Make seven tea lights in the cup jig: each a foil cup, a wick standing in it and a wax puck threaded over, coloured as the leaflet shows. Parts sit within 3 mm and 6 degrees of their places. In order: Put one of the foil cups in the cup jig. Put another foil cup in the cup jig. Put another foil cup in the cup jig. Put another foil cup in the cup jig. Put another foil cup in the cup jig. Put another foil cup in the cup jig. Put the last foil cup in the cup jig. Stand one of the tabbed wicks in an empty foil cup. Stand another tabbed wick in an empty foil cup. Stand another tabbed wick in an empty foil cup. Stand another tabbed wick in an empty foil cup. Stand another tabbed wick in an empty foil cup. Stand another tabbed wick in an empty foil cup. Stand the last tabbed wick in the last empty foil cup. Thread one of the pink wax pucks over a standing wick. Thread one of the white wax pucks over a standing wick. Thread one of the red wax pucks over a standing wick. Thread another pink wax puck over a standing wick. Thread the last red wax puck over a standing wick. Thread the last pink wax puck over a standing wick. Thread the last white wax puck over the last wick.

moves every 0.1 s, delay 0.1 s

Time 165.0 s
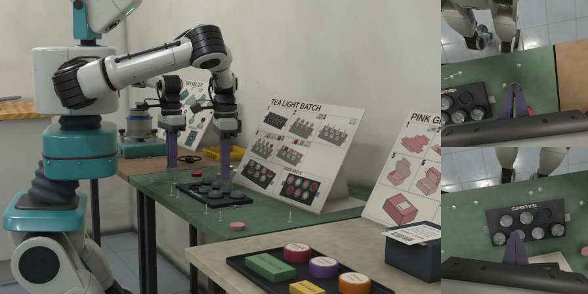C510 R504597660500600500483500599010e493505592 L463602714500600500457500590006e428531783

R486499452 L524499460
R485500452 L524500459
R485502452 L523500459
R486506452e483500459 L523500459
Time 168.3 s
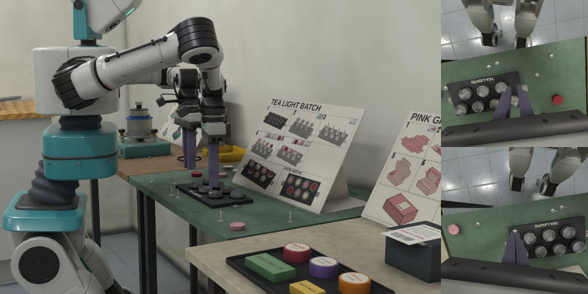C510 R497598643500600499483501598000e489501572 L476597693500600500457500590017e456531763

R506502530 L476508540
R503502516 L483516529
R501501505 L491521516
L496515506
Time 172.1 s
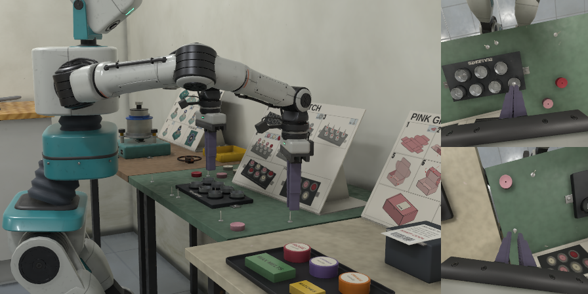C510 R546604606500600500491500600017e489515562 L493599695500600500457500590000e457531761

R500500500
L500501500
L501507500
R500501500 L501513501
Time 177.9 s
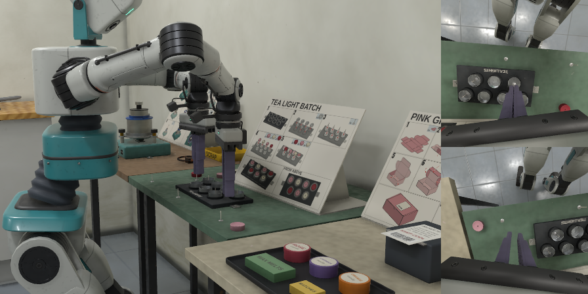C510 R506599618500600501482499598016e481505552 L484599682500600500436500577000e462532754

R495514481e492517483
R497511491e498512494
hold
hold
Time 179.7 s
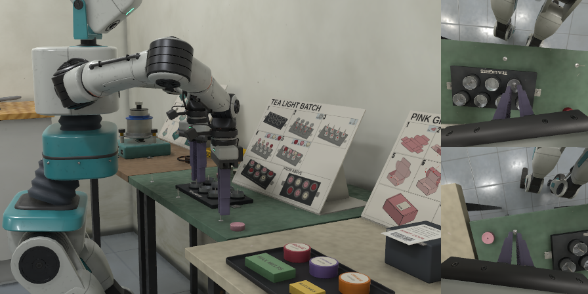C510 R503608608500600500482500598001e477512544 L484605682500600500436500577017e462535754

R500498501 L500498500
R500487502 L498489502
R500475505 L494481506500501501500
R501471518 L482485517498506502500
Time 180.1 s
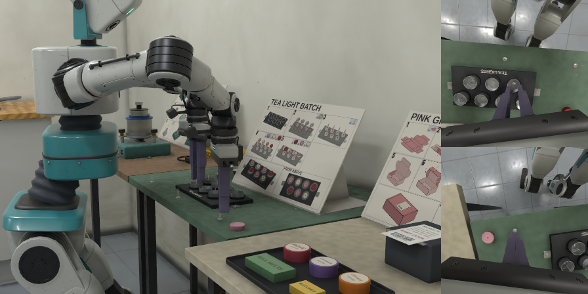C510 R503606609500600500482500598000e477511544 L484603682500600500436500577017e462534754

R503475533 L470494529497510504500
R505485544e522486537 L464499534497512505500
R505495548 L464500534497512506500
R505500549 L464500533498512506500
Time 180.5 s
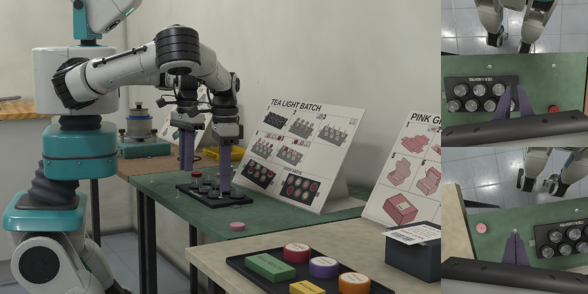C510 R504595622500600500482500598001e482505553 L472598693496600496446501584017e452532767

R504500550 L464501533498513506500
R504500550 L464502534498513506500
R505500550e513500546 L465504532499512506500
R505501550e510501547 L473510524499510506500
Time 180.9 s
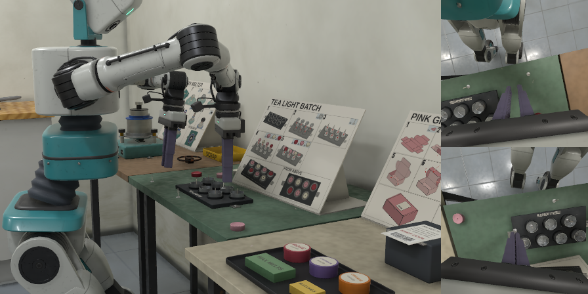C510 R506595644499600499482501598001e491505574 L456599707487599494463501593017e434533780

R504502547e507504544 L483515516499507505500
R503508537 L492511508500504503500
R503511526
R502508513
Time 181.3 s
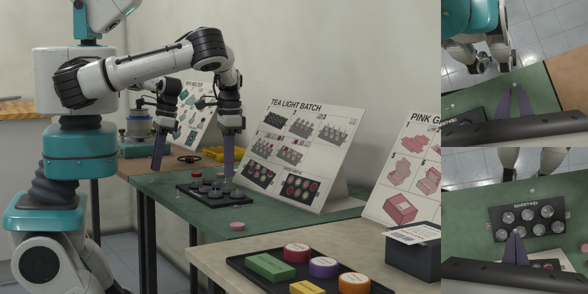C510 R507597663499600499482501598001e494507593 L448603715480598494474500597017e424534784

L500500500
hold
hold
R502507499
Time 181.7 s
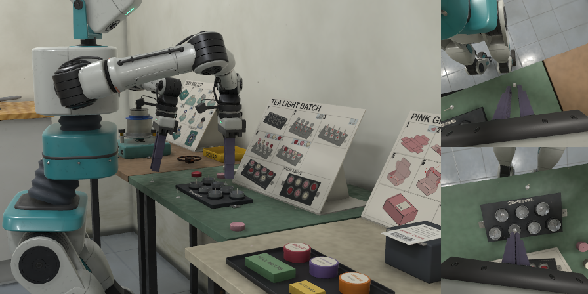C510 R507599667500600500482500598001e494509596 L448603715480598495474500597017e425534784

R503514500 L500502500
R502514500 L501509500
R500510500 L501514500
L500510500
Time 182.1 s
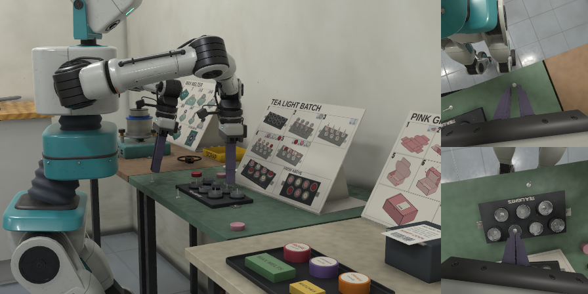C510 R508603667500600500482500598001e495511597 L448605715479598495474500597017e425534784

R500502500
hold
R500500500500500500516 L500500500500500499483
hold
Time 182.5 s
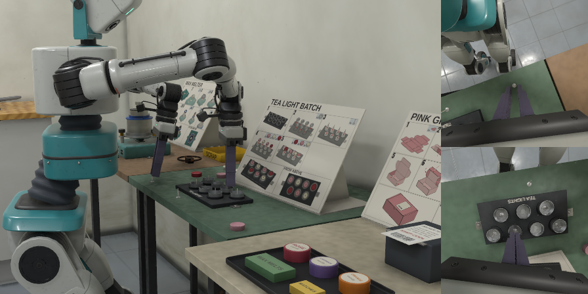C510 R508605667500600500482500598001e495512597 L448608715479598495474500597017e425536784

hold
hold
hold
hold
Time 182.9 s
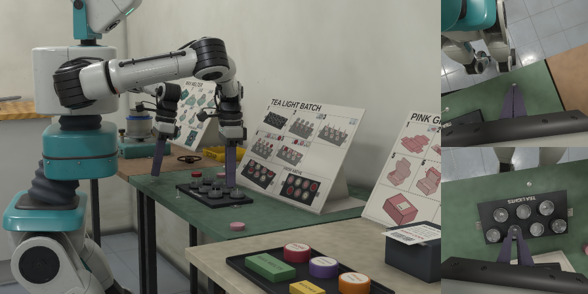C510 R508604667500600500482500598016e495512597 L448608715480598495474500597000e424536784

R498499500
R489493500
R477487500 L501498500
R462489499 L502486499
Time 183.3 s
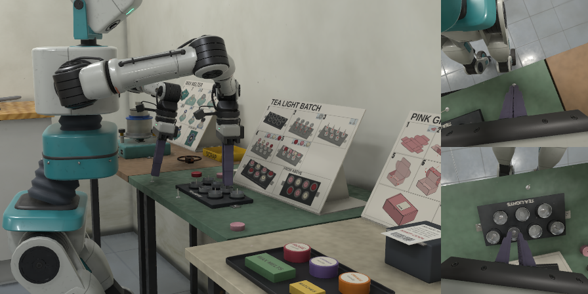C510 R505602667500600500482500598016e495511597 L448608715480598495474500597000e424536784

R450495499e496484501 L506473496
R446500499 L518471488
R447502499 L531477480e538490481
R457508500 L539487474
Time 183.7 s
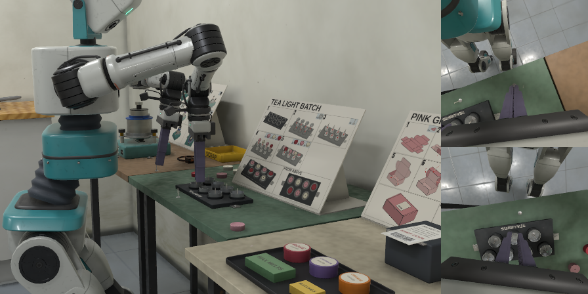C510 R483601666501600500482500598016e493504597 L453597711481598495474500597000e429532782

R469512500 L543496471
R483509500 L545500470
L545501470
L545501470
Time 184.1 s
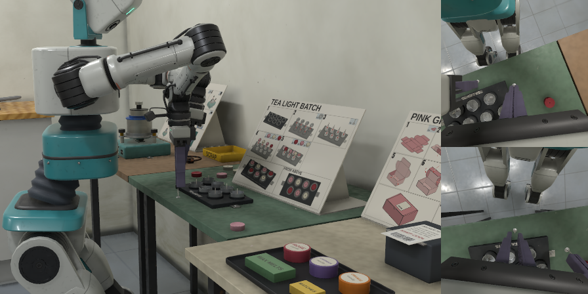C510 R472604665500600500482500598016e493504601 L473595699479598495474500597001e448531770

L545501471
L545501471
L544502472
L536508478
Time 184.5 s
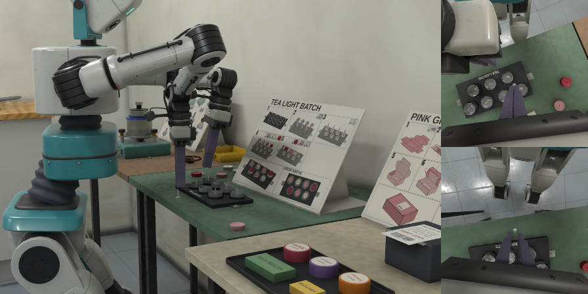C510 R472604665500600500482500598016e493504601 L492595686479598495474500597001e462532754

L525512485
L513510493
hold
L501501500
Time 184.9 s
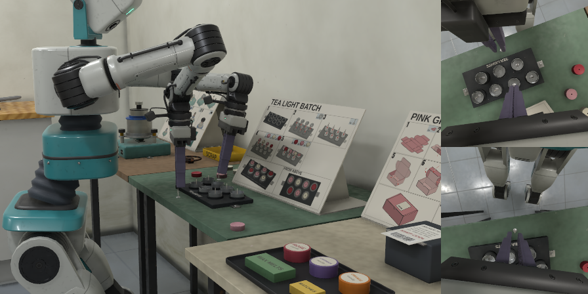C510 R472604665500600500482500598016e493504601 L501599681479598495474500597001e468533743

hold
L500501500
L498507499
R500501500 L496513499
R500508500 L497513499
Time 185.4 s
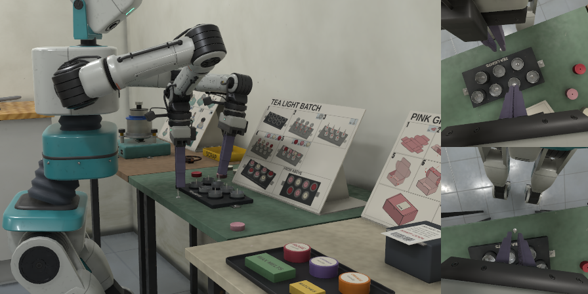C510 R472604665500600500482500598016e493504601 L501600681480598495474500597001e468534743

R501513500 L499510500
R501509500 L500506500
hold
hold
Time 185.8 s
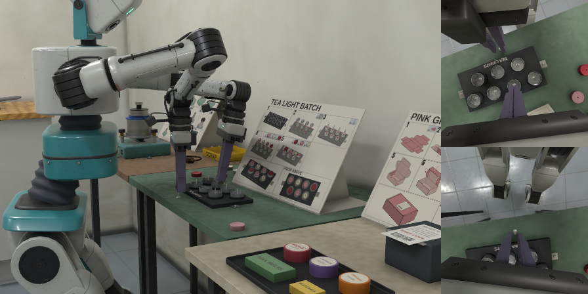C510 R472608665500600500482500598016e493507602 L500604681480598495474500597001e468536744

R500500500500500500483 L500500500500500500516
hold
hold
hold
hold
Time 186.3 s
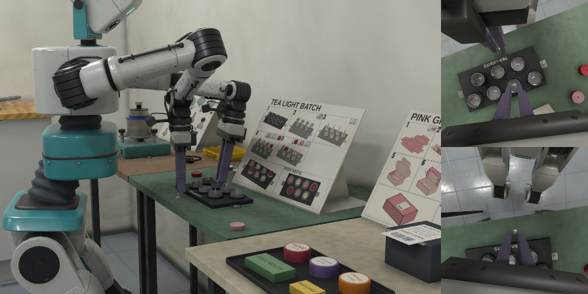C510 R472608666500600500482500598006e493507602 L500604681480598495474500597017e468536744

hold
R500498500 L500498500
R503487500 L500486501
R510476501 L500476506500499500529
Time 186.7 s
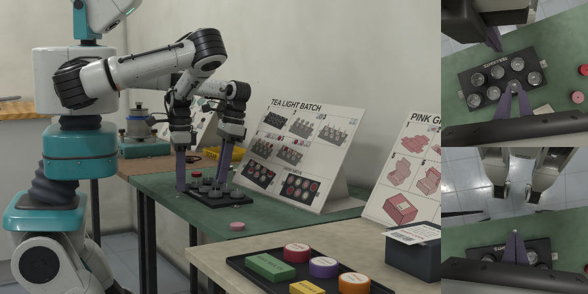C510 R472608665500600500482500598001e493506601 L500604681480598495474500597017e468536744

R526477503 L501481524500494499500e492486520
R541485503 L502493544500490499500
R541494503e501502495 L502500554500488499500
R532500503 L502501555501488499500
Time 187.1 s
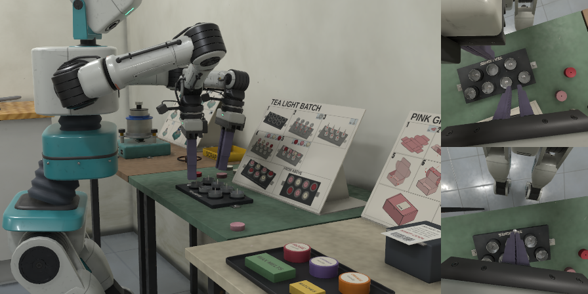C510 R483599667500600500482500598001e493504597 L501597691482598493466500594020e463531752

R518502501 L502500554501488499500
L503500553501489499500
R501500500 L507500553502489499500
R500500500500500499500 L514500551502488499500
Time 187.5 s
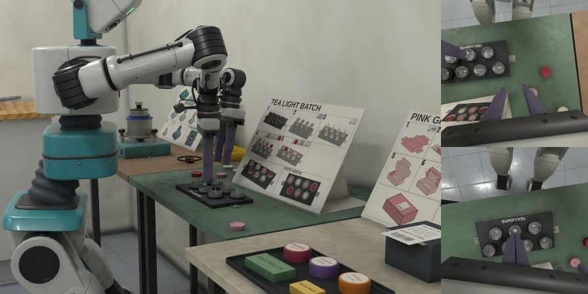C510 R492599667499600500482500598001e493505597 L501597715485599491450501587046e452531767

R500500500 L525500544501488499500
L536500535501488498500
L546500522502488498500
L551501511503489498500
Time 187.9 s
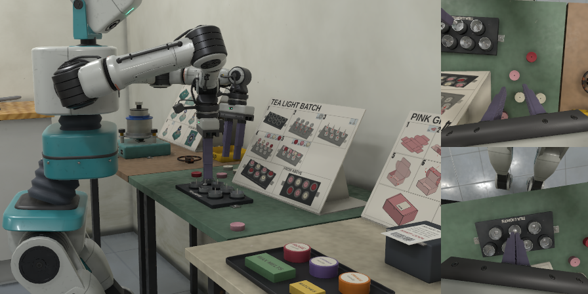C510 R492599667500600500482500598001e493505597 L511597735489599490435501576046e449531770

L550505502502489498500
L546510499502489498500
L534518498502491498500
L520526498502492498500
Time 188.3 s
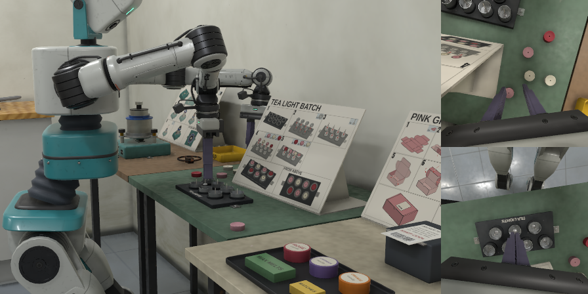C510 R492599667500600500482500598001e493505597 L532599738492599490423500563046e463531753

L509521499
L504510498501498499500
hold
hold
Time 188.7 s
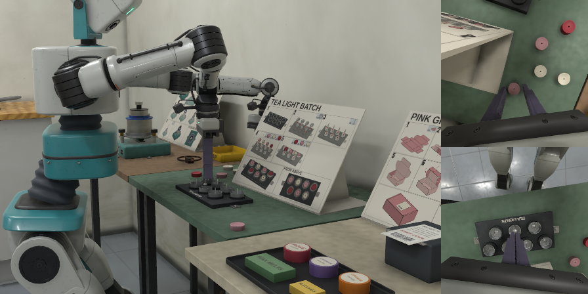C510 R492599667500600500482500598001e493505597 L537607738494599491418500557046e467534746

R501507500
R501513500 L500501500
R501514500 L500505500
R501510500 L500509500
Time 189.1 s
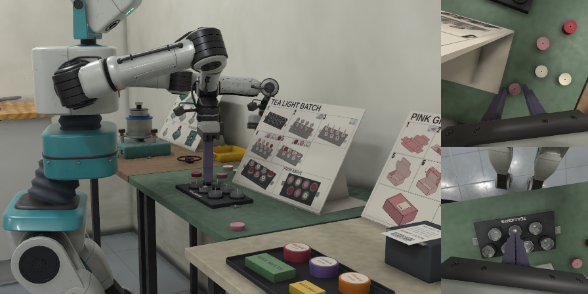C510 R492602667500600500482500598001e494507597 L537607738494599491418500557046e467534746

R500506500 L500507500
hold
hold
R500499500500500500516 L500500499500500500484
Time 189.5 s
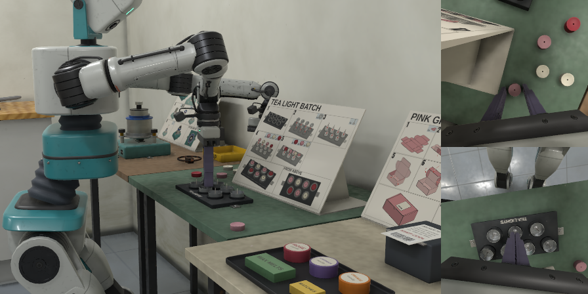C510 R492605667500600500482500598001e494508598 L537610738494599491418500557046e467535746

hold
hold
hold
hold
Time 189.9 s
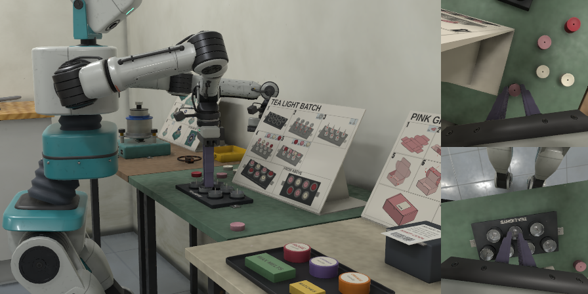C510 R492604667500600500482500598016e494508598 L537610737494599491418500557033e467535746

hold
R500498500 L500498500
R500488500 L499487501500501500500
R501478496500500500529 L495475501500502500500
R505483478 L482470503500503500500
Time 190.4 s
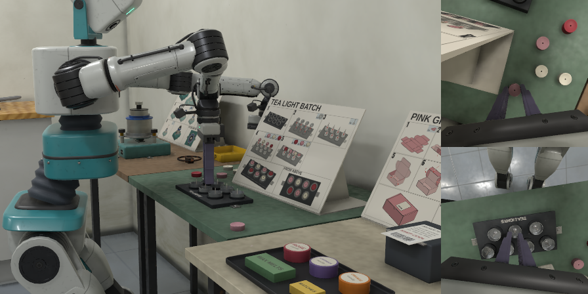C510 R492601667500600500482500598016e494507597 L537606738494599491418500558033e466534747

R509494460 L468472504500504500500
R511500452e494496454 L457482502499505500500
R511500451e491497455 L451491497499505501500
R511500450e488499455 L452496488499505502500
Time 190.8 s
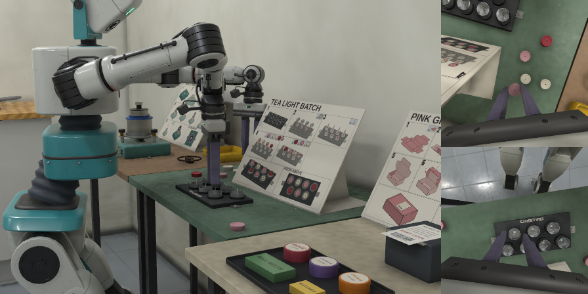C510 R497598650500600501482499598045e492504582 L522596738495600492422501563033e456530763

R511500450e486501455 L456496477499505502500e480496519
R511500450e483502457 L463497466500505502500
R511500450 L469497460500505501500
R512500451 L476497455499505501500
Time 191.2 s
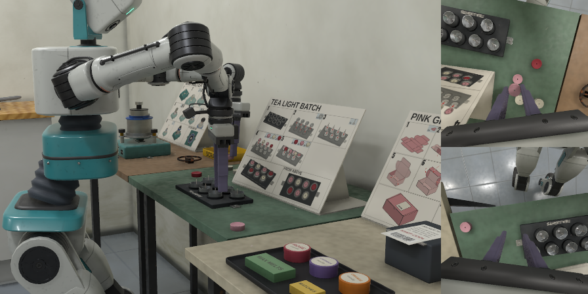C510 R502598628500600501482499598045e486504562 L505594727494600493427500569033e446529772

R512500451 L481496452499505501500
R511501451 L482497452500505501500
R511502451e475506469 L483497454500505501500
R511506453e477508474 L486498461499504501500
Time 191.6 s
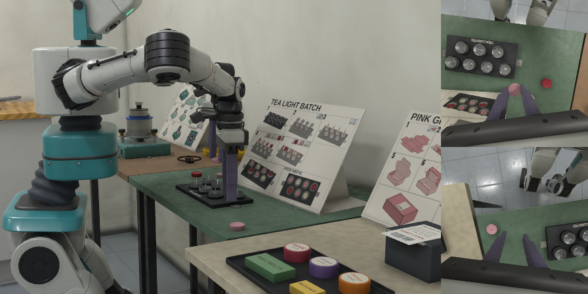C510 R507598607500600501482499598045e476508544 L497593706493600494433500574033e451529768

R510513458e480517477 L489500470499503500500
R507521471e489519486 L494501484499502500500
R504524486
R501515496 L500500500
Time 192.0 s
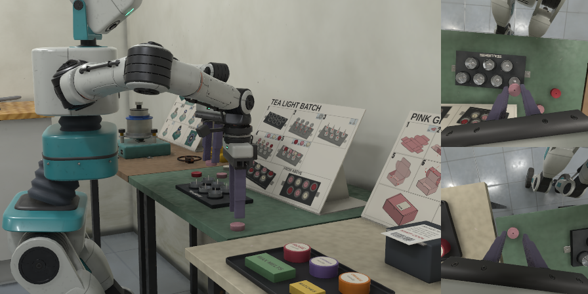C510 R511605591500600500482499598045e468515534 L493593695492599494436500577033e456529762

R500505499
hold
R500500500
L500501500
L496509497
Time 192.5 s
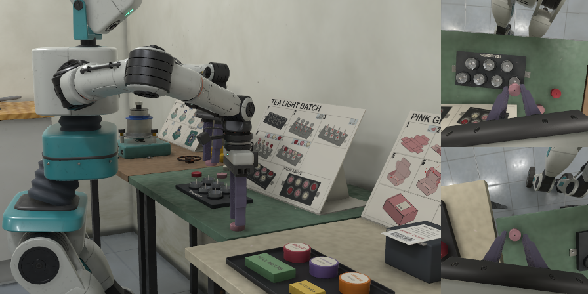C510 R511608591500600500482500598045e468516534 L493593695492599493436500576033e456529762

L493517494
L494518495
L498515498
L500513500
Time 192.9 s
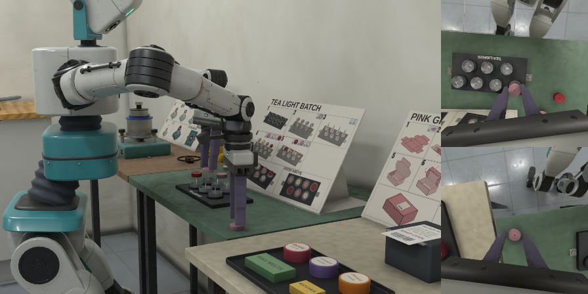C510 R511607591500600500482500598045e468516534 L491598694492599493436500577033e457532762

L500512500
L500510500
L500509500500500500513
L500506500
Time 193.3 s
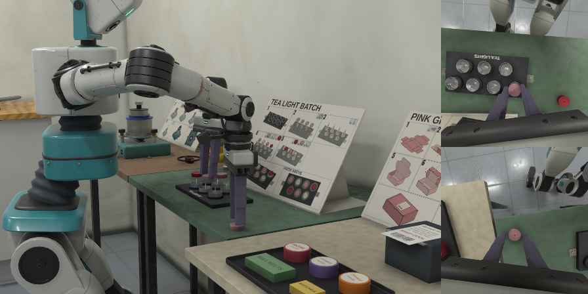C510 R511607591500600500482500598045e468516534 L491604694492599493436500576033e456534762

hold
hold
hold
hold
